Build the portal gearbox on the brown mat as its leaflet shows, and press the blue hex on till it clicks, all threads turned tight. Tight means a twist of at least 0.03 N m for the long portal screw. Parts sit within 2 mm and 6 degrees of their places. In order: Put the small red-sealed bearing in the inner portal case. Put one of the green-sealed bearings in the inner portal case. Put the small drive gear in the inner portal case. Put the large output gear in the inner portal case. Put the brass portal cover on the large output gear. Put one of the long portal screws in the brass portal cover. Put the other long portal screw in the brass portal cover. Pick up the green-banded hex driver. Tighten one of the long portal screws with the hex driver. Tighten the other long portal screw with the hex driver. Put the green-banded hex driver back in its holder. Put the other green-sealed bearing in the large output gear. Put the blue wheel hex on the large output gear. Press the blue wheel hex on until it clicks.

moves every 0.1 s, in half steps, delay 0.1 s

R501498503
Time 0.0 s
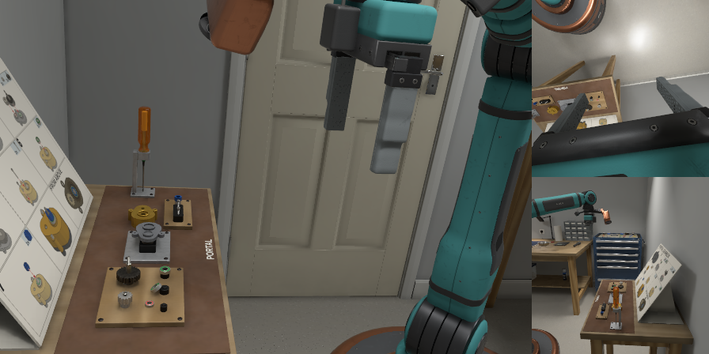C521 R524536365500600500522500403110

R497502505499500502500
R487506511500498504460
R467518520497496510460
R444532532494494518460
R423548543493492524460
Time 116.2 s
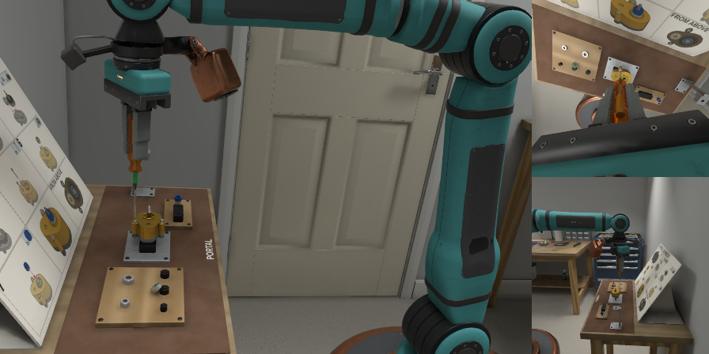C521 R458568431500600500442500581019

hold
hold
hold
hold
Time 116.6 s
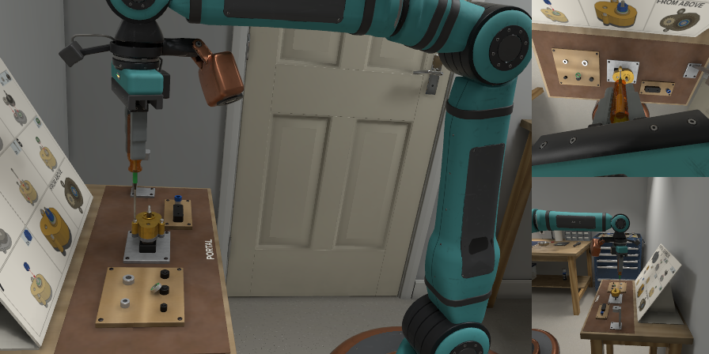C521 R458568431500600500455500589019

R502494501
R502490501499492502500
R503488502499452502500
R504490500499408502500
R503494499500374500500
R503496499500362500500
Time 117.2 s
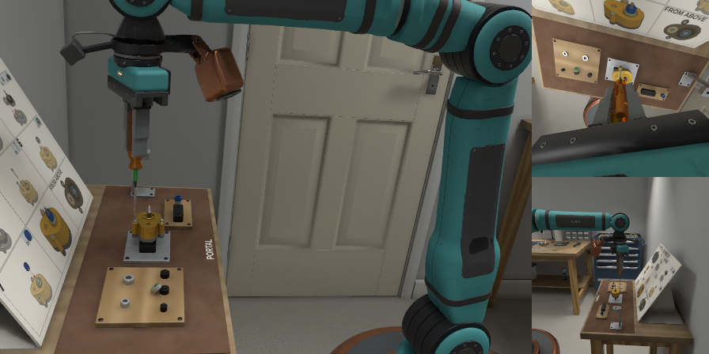C521 R458566431500600500437500577019

R503498499502358501500
R503498499502356501500
R504496500502356501500
R502498501500356500500
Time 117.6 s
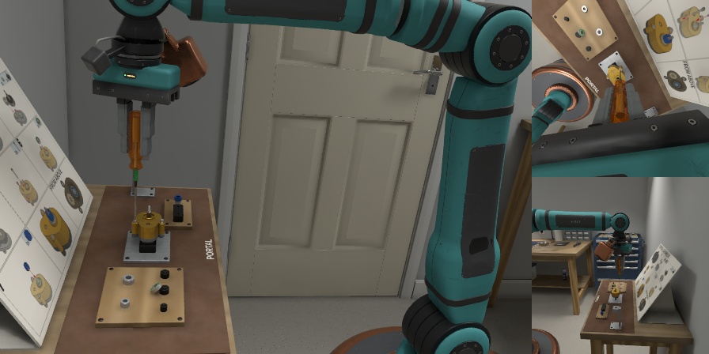C521 R458566431500600500400500507019

R503498502500356500500
R503498502500356500500
R503496502500356500500
R502496501500356500500
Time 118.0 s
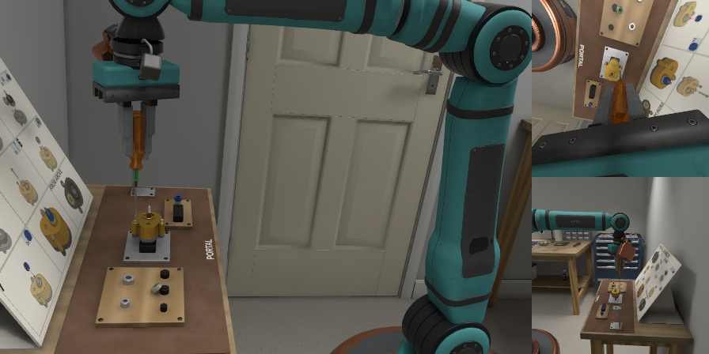C521 R458567431500600501428501431019

R502496501498356499500
R502498501498356499500
R503498502497356501500
R503498502499356502500
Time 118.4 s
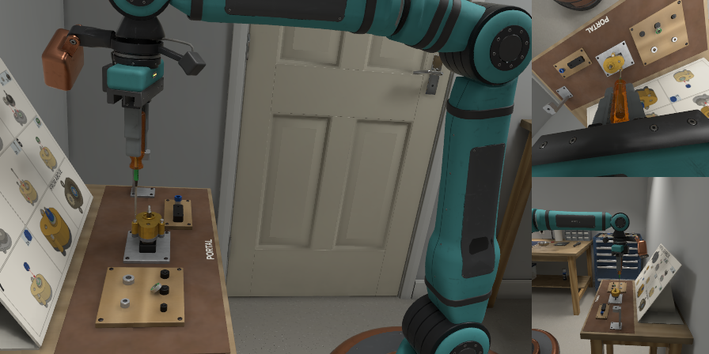C521 R458566431501600501502501400019

R502496501499356502500
R501498503500356500500
R499498502501356498500
R501498503501356498500
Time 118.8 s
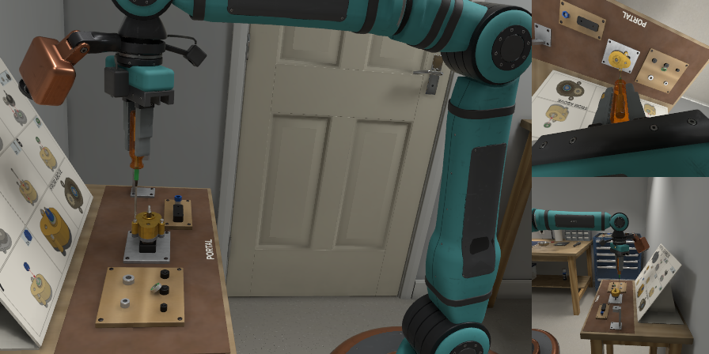C521 R458566431499600500576501435019

R502498501500356500500
R502496501498356499500
R502496501498356499500
R500498500501356498500
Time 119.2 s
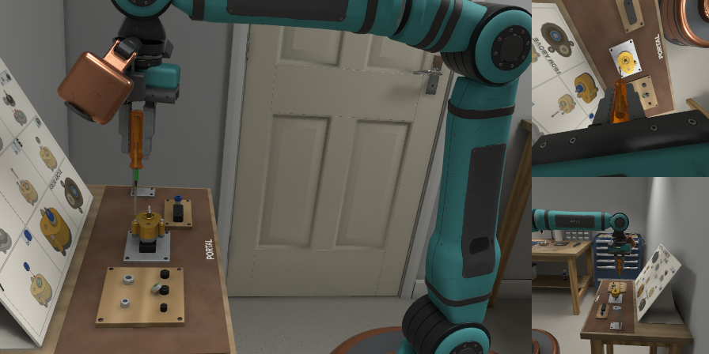C521 R458566431499600500599501512019

R500500500501356498500
R501500498501356498500
R501498498500356500500
R503498499500364500500
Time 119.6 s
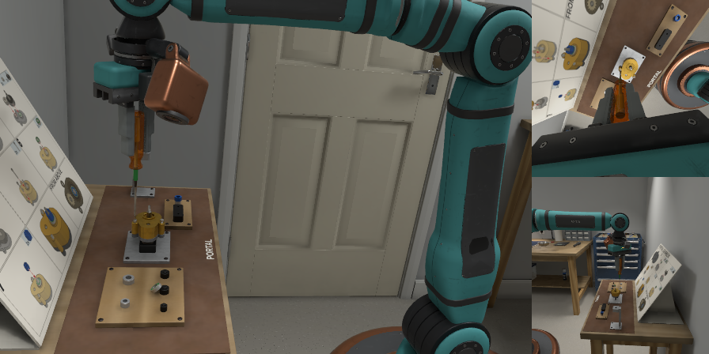C521 R458567431500600500558500582019

R502498501500402500500
R502498501500446500500
hold
hold
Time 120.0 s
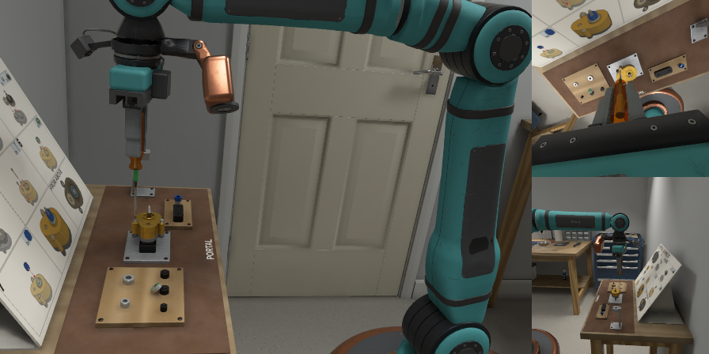C521 R458567431500600500499500600019

hold
hold
R503502502
R503506502
hold
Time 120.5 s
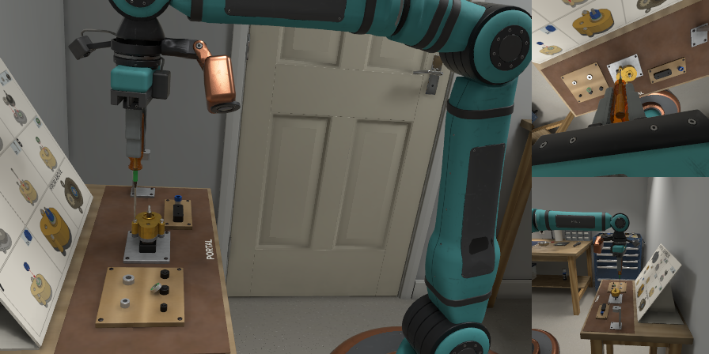C521 R458567431500600500497500600019

hold
hold
R502500501501546498500
R502500501501592498500
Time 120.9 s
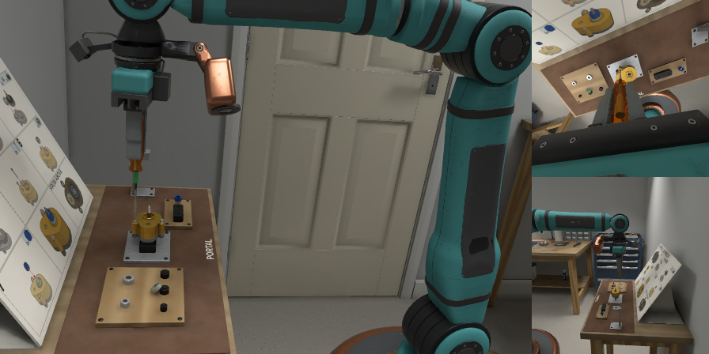C521 R458568431500600500498500600019

R502500501500630500500
R502500501500640500500
R502500501500644500500
R502500501500644500500
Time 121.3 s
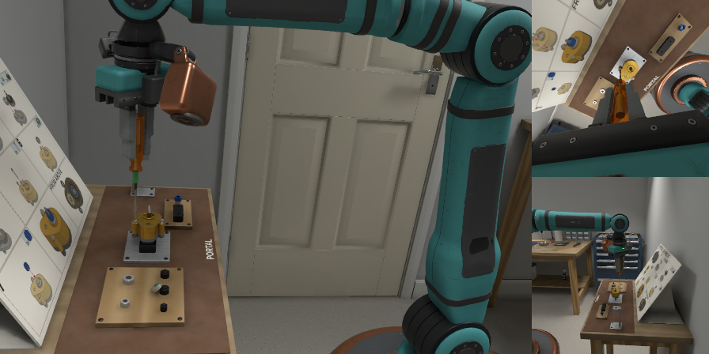C521 R458568431500600500563500578019

R502500501500644500500
R502500501500644500500
R502500501500644500500
R503500502500644500500
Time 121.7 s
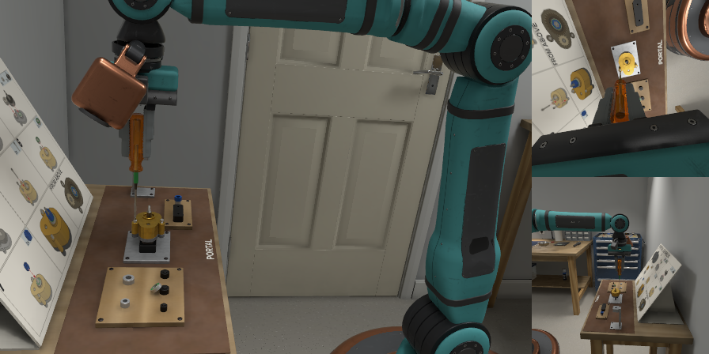C521 R458568431500600500600500506019

R503500502500644500500
R504500500500644500500
R503500499500644500500
R503500499500644500500
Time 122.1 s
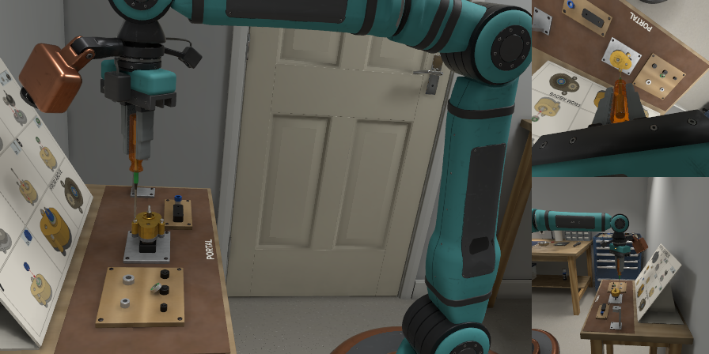C521 R458568431500600500571500430019

R503500499500644500500
R503500499500646500500
R503500499500646500500
R503500499500644500500
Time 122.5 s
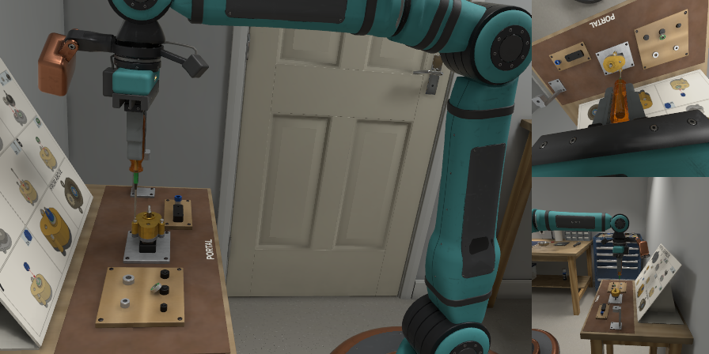C521 R458568431500600500496500400019

R503500499500644500500
R503500499500644500500
R502500501500644500500
R502500501500644500500
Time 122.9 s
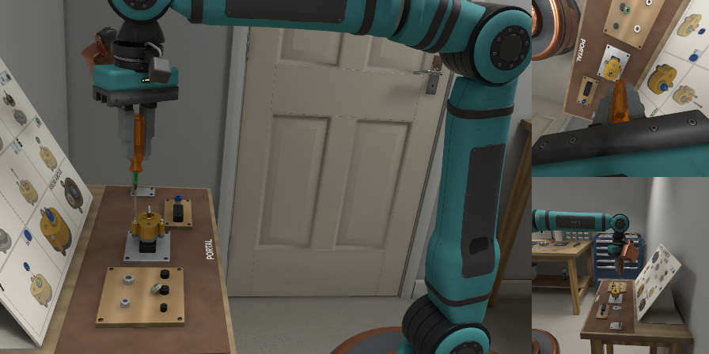C521 R458568431500600500423500436019

R502500501500644500500
R503500499500644500500
R503500499500644500500
R503500499500644500500
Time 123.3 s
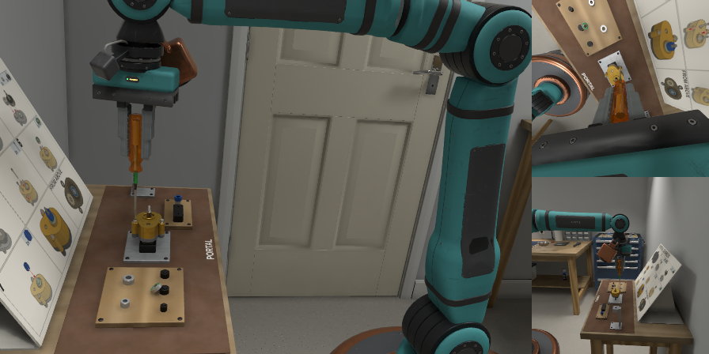C521 R458568431500600500401500514019

R502500501500644500500
R502500501500636500500
R502500501500598500500
R502500501500554500500
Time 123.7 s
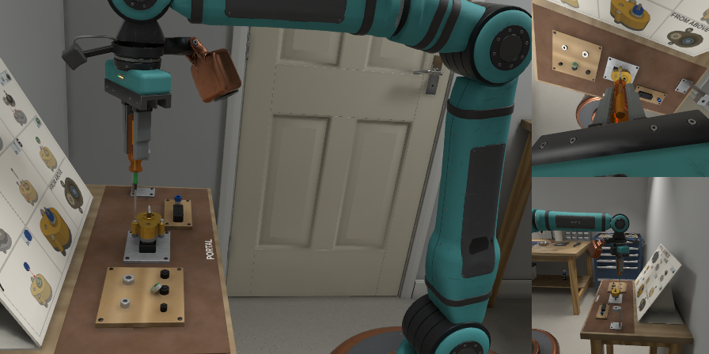C521 R458568431500600500442500581019

hold
hold
hold
hold
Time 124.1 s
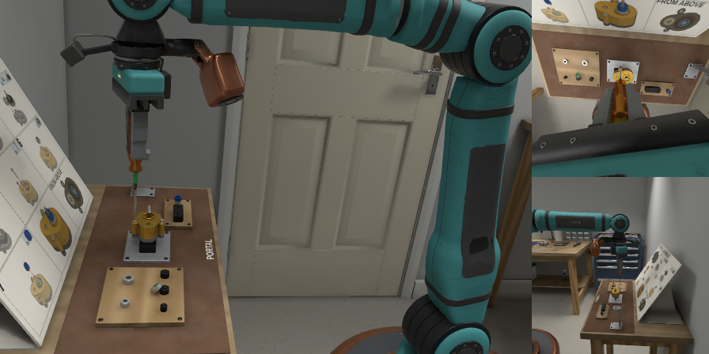C521 R458568431500600500455500589019

R501494498
R501490498502492501500
R503488499502454501500
R503490499500412500500
R503494499500380500500
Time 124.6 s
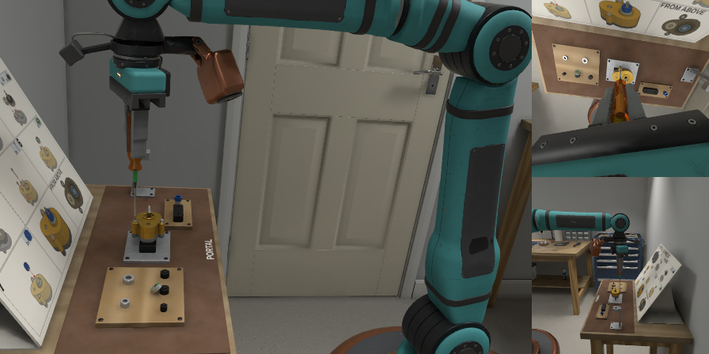C521 R458567431500600500444500583019

R503496499500368500500
R503498499500364500500
R504496500500364500500
R503498502500362500500
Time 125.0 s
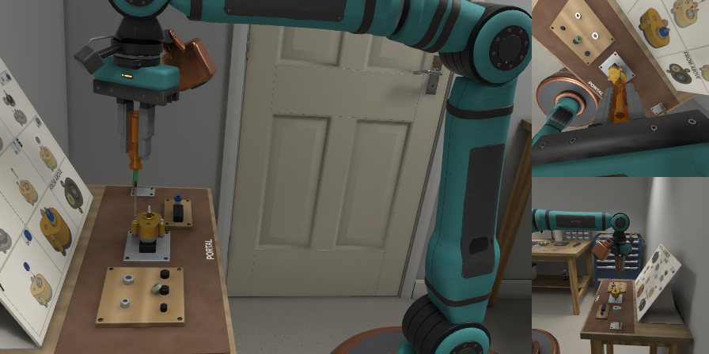C521 R458567431500600500402500522019

R502498501499362502500
R502498501499362502500
R503496502499362502500
R503496502500362500500
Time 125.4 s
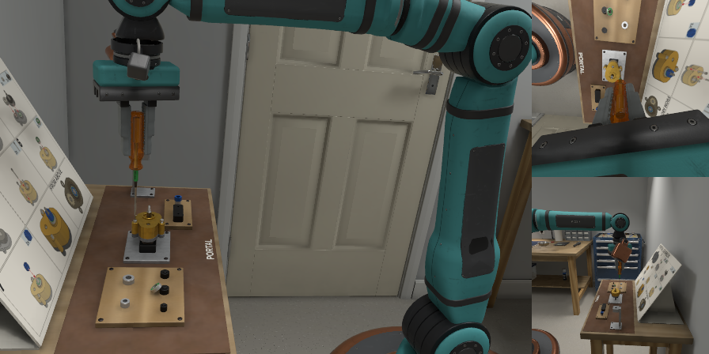C521 R458567431500600500416500445019

R503496502500362500500
R502498501500364500500
R502498501499364502500
R502498501499362502500
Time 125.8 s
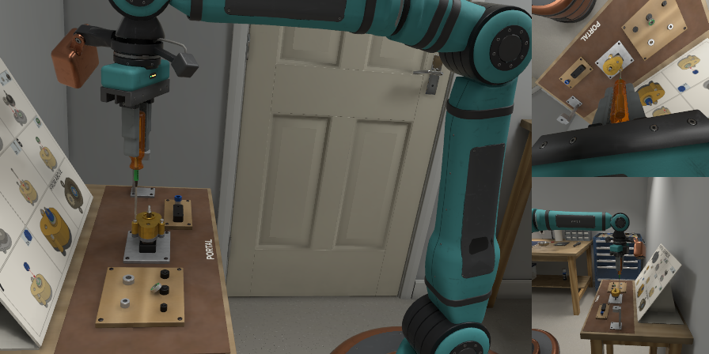C521 R458567431501600501481501402019

R503498502499362502500
R502498501500362500500
R502498501500362500500
R502498501500362500500
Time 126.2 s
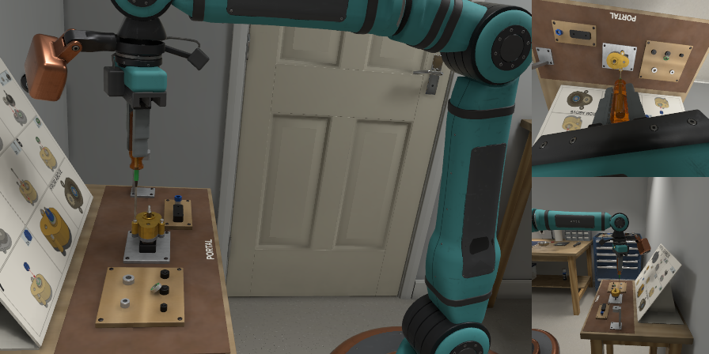C521 R458567431500600501557501418019

R502496501498362499500
R502496501498362499500
R501498503501362498500
R499498502501362498500
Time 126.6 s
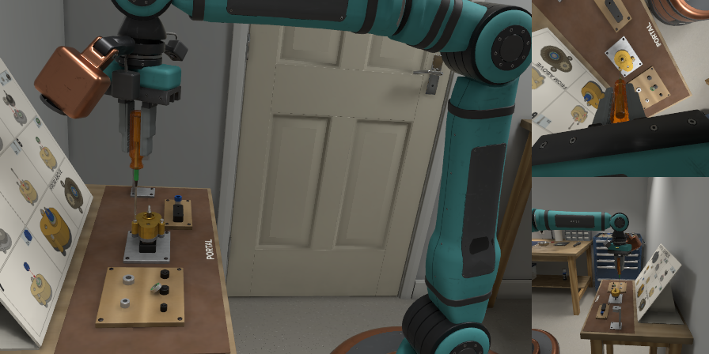C521 R458566431500600500599500483019

R500500500500362500500
R500498500500362500500
R502500501500370500500
R502498501500408500500
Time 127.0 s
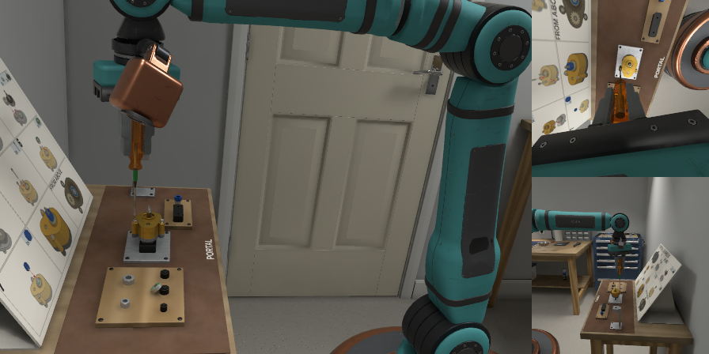C521 R458567431500600500581500559019

R503498499501450498500
hold
hold
hold
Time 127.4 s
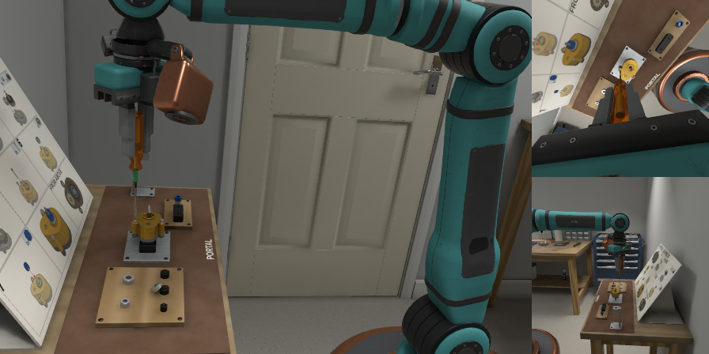C521 R458567431500600500559500581019

hold
R500502500
R500506500
hold
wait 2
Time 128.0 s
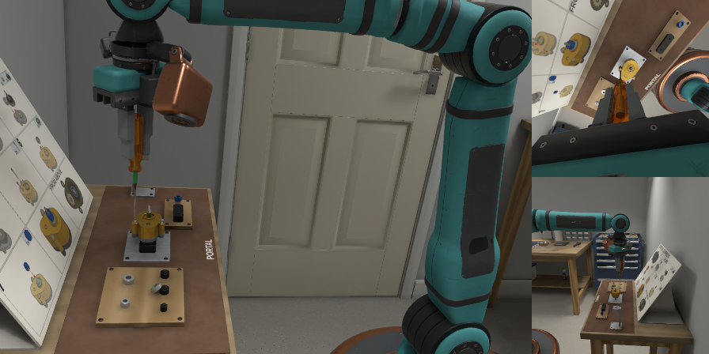C521 R458568431500600500559499581019

R502500501499542502500
R502500501499586502500
R503500502499622502500
R503500502499632502500
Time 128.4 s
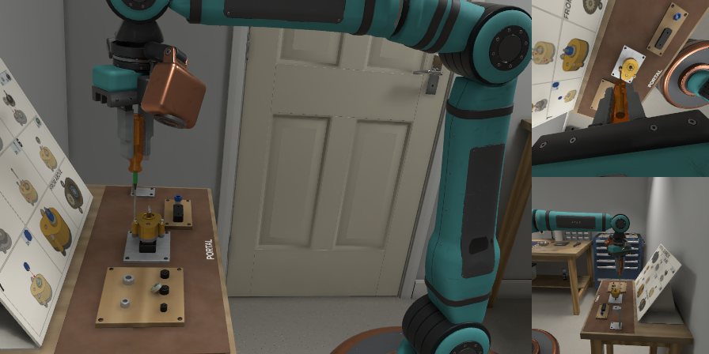C521 R458568431500600500573499568019

R504500500499636502500
R504500500500636500500
R504500500500636500500
R504500500500636500500
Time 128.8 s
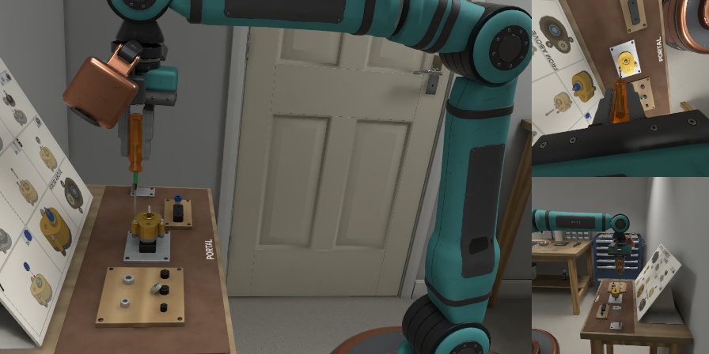C521 R458568431500600500600500499019

R504500500500636500500
R504500500502636501500
R503500499502636501500
R504500498502636501500
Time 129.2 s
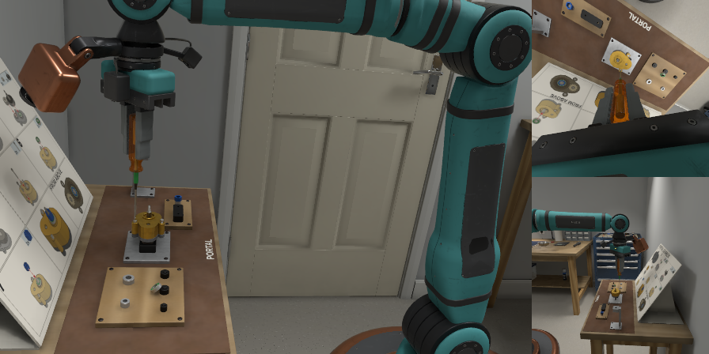C521 R458568431500600500570500429019

R503500499500636500500
R503500499500636500500
R503500499500636500500
R501500498502634501500
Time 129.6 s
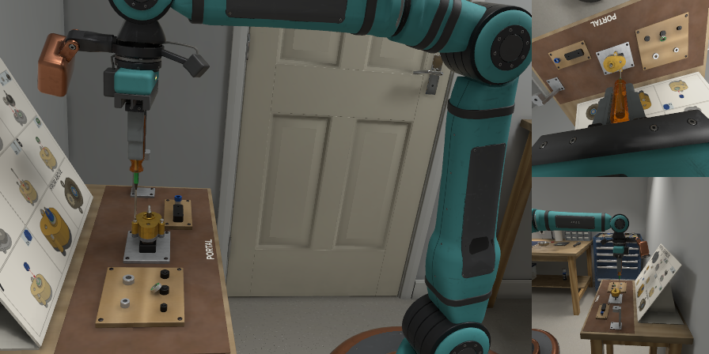C521 R458568431500600499500499400019

R501500498500624500500
R501500498500610500500
R501500498500588500500
R501500498500570500500
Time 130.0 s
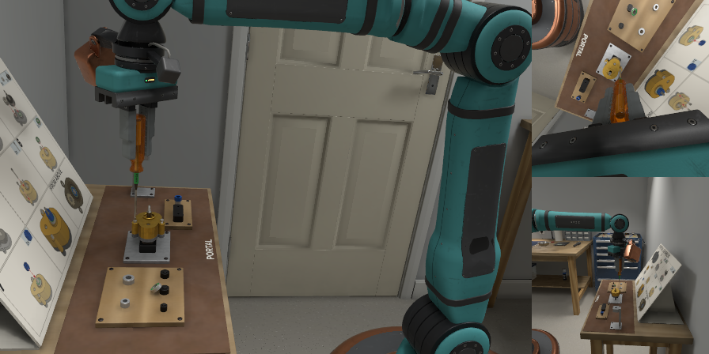C521 R458568431500600500434500425019

R501500498500550500500
R501500498500534500500
R501500498500520500500
hold
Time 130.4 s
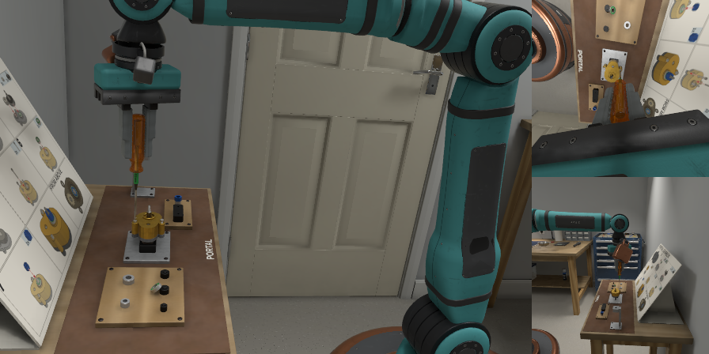C521 R458568431500600500413500451019

R502500501500504500500
hold
hold
R501490498500498500500
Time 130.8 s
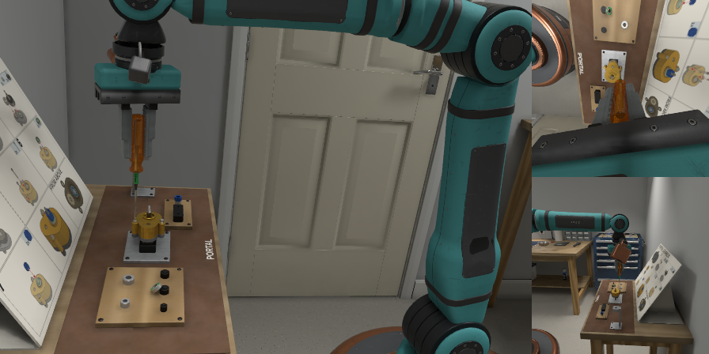C521 R458568431500600500411500454019

R503482499500490500500
R504480500500462500500
R508484502500430500500
R510490503500398500500
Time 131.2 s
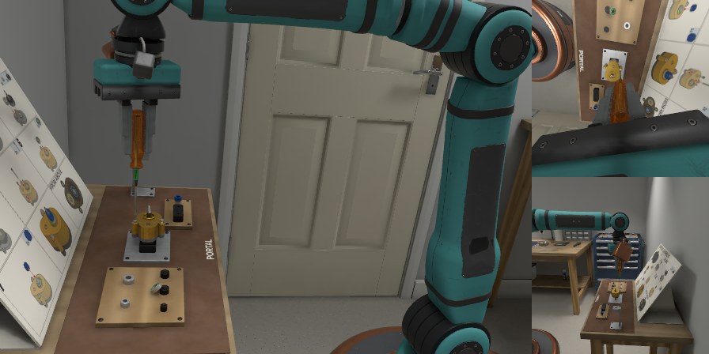C521 R458566431500600500417500445019

R512492503500380500500
R512494503500368500500
R514494504499364502500
R514496504499364502500
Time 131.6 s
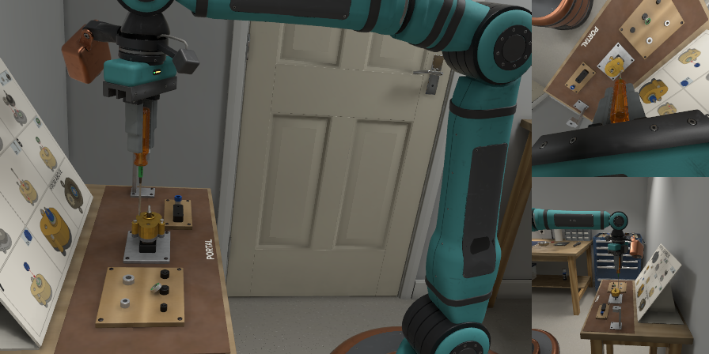C521 R460565431500600500471500404019

R514496504500364500500
R514496504500362500500
R514496504500362500500
R514496504500362500500
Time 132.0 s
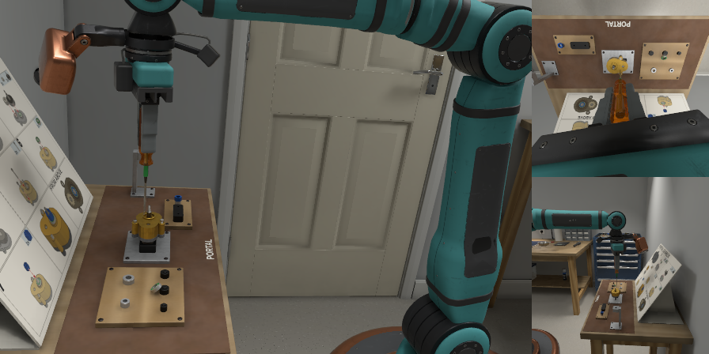C521 R462565432500600500548500412019

R514496504500362500500
R512498503500362500500
R512498503498362499500
R512498503498362499500
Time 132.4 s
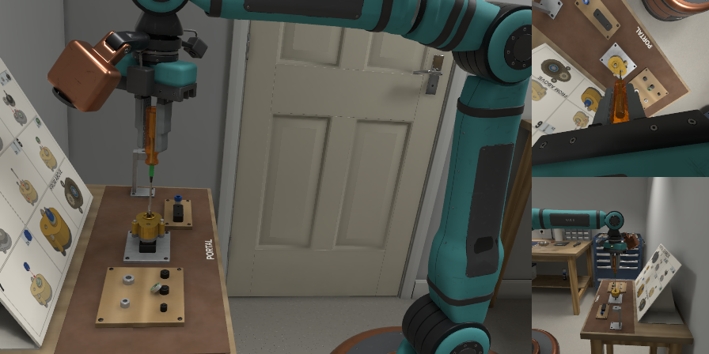C521 R464565432499600500596501473019

R512498503500362500500
R512498503500362500500
R512498503500362500500
R512498503501362498500
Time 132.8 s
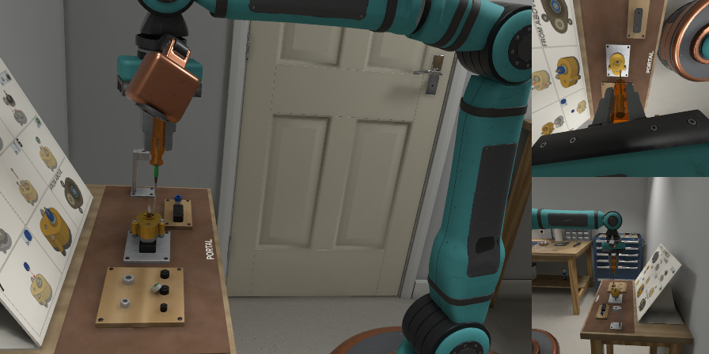C521 R466565432499600500587501550019

R513498501501364498500
R512498500502374501500
R512500500500390500500
R508500502500420500500
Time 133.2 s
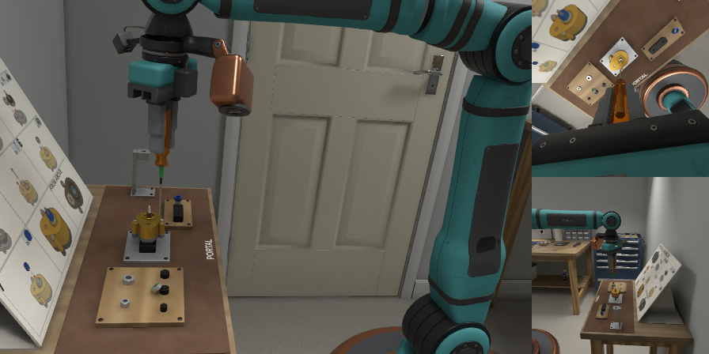C521 R467565432500600500528500596019

R504502500500448500500
R502504501502472501500
R502504501
R502504501
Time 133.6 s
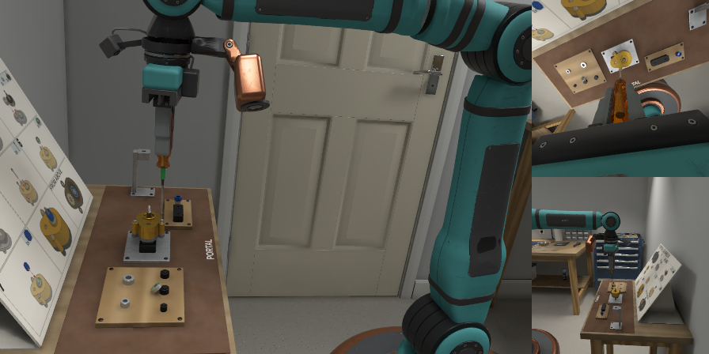C521 R468566433500600500497500600019

hold
hold
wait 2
R504498500
hold
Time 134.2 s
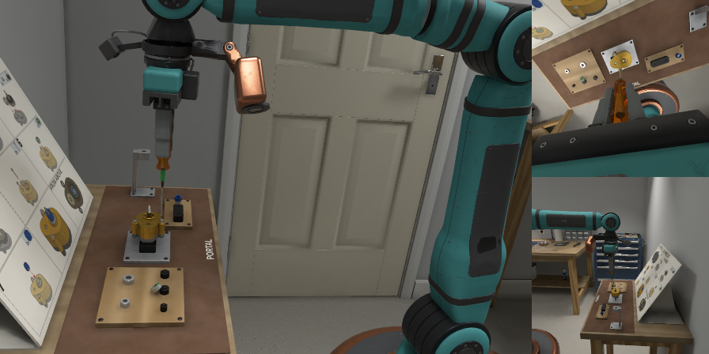C521 R468566433500600500497500600019

hold
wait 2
R503502499
R504504500
R504504500
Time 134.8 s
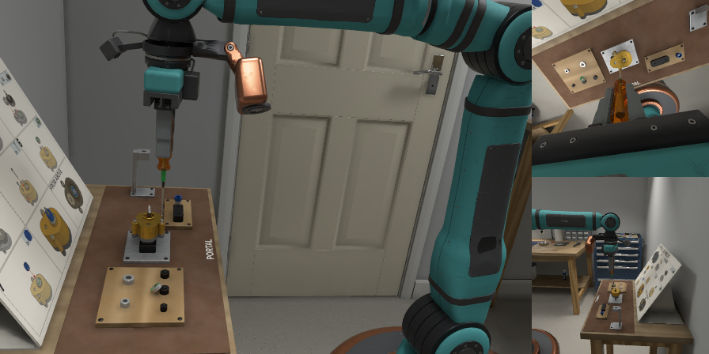C521 R468566433500600500497500600019

hold
hold
R502500501499498497500
hold
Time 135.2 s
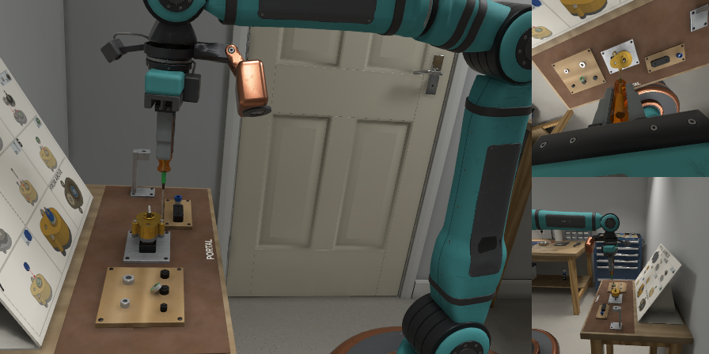C521 R468567432499600500497500600019

hold
hold
R503500499501548498500
R502500501499594497500
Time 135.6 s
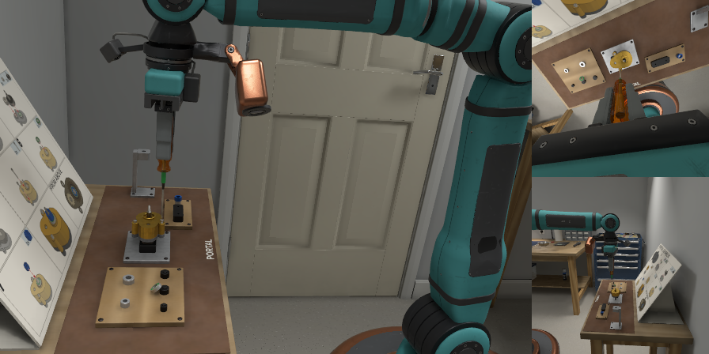C521 R468567433499600500496500600019

R502500501498630499500
R502500501498640499500
R502500501498644499500
R502500501498646499500
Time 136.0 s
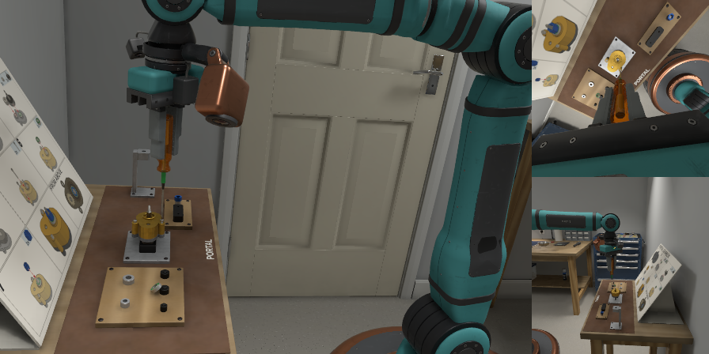C521 R468567432500600501562500579019

R503500502498646499500
R503500502500646500500
R503500502500646500500
R503500502500646500500
